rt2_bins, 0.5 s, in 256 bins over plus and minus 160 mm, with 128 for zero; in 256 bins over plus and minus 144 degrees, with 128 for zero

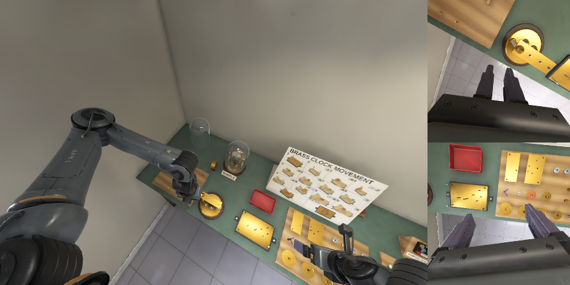R 404 -248 261, 24 9 -97, 35 -94 0, 94. L 322 225 186, 0 0 -100, 41 -91 0, 22. Base. Camera 221 40 880, 49 32 -81, 55 -84 0

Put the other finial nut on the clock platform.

0 128 128 128 128 128 128 0 128 128 128 128 128 128 195 156 107 132
